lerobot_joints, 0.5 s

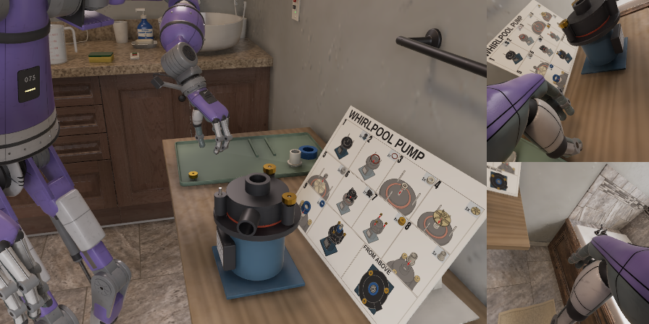R joints 16 27 25 130 36 -94 1, 392 -344 222, 0 0 -100, 100 0 0, 96, tips 15 -12 123, 21 106 124, 4 106 125, -13 107 122. L joints 96 88 -122 140 7 -46 79, 314 265 146, 0 0 -100, -99 16 0, 37, tips 15 -21 124, 23 -72 125, 7 -73 125, -10 -40 66. Torso joints 469. Base. Camera 828 -571 596, -40 80 -45, 89 45 1
{"right_j1.pos": 16.5, "right_j2.pos": 27.3, "right_j3.pos": 24.7, "right_j4.pos": 130.4, "right_j5.pos": 36.2, "right_j6.pos": -94.3, "right_j7.pos": 0.9, "right_grip.pos": 100, "right_thumb_x.pos": 15.0, "right_thumb_y.pos": -12.0, "right_thumb_z.pos": 123.1, "right_index_x.pos": 21.1, "right_index_y.pos": 105.6, "right_index_z.pos": 124.2, "right_middle_x.pos": 4.0, "right_middle_y.pos": 106.3, "right_middle_z.pos": 125.3, "right_ring_x.pos": -12.5, "right_ring_y.pos": 106.7, "right_ring_z.pos": 121.6, "left_j1.pos": 95.6, "left_j2.pos": 88.4, "left_j3.pos": -122.3, "left_j4.pos": 140.0, "left_j5.pos": 7.1, "left_j6.pos": -45.8, "left_j7.pos": 79.1, "left_grip.pos": 38, "left_thumb_x.pos": 15.3, "left_thumb_y.pos": -20.6, "left_thumb_z.pos": 124.4, "left_index_x.pos": 23.4, "left_index_y.pos": -72.4, "left_index_z.pos": 124.9, "left_middle_x.pos": 6.6, "left_middle_y.pos": -72.6, "left_middle_z.pos": 125.1, "left_ring_x.pos": -10.0, "left_ring_y.pos": -40.3, "left_ring_z.pos": 65.5, "t1.pos": 469.0, "forward.pos": 0.0, "left.pos": 0.0, "turn_left.pos": 0.0}

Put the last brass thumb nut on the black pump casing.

{"right_j1.pos": 16.5, "right_j2.pos": 27.3, "right_j3.pos": 24.6, "right_j4.pos": 130.4, "right_j5.pos": 36.2, "right_j6.pos": -94.3, "right_j7.pos": 0.9, "right_grip.pos": 100, "right_thumb_x.pos": 14.9, "right_thumb_y.pos": -12.0, "right_thumb_z.pos": 123.1, "right_index_x.pos": 21.1, "right_index_y.pos": 105.6, "right_index_z.pos": 124.3, "right_middle_x.pos": 3.9, "right_middle_y.pos": 106.3, "right_middle_z.pos": 125.3, "right_ring_x.pos": -12.6, "right_ring_y.pos": 106.7, "right_ring_z.pos": 121.6, "left_j1.pos": 81.4, "left_j2.pos": 87.0, "left_j3.pos": -131.0, "left_j4.pos": 137.3, "left_j5.pos": -19.9, "left_j6.pos": -59.0, "left_j7.pos": 113.9, "left_grip.pos": 38, "left_thumb_x.pos": 15.4, "left_thumb_y.pos": -20.4, "left_thumb_z.pos": 124.4, "left_index_x.pos": 23.4, "left_index_y.pos": -72.5, "left_index_z.pos": 124.9, "left_middle_x.pos": 5.8, "left_middle_y.pos": -72.8, "left_middle_z.pos": 125.1, "left_ring_x.pos": -10.1, "left_ring_y.pos": -40.6, "left_ring_z.pos": 65.1, "t1.pos": 469.0, "forward.pos": 0.0, "left.pos": 0.1, "turn_left.pos": 0.0}
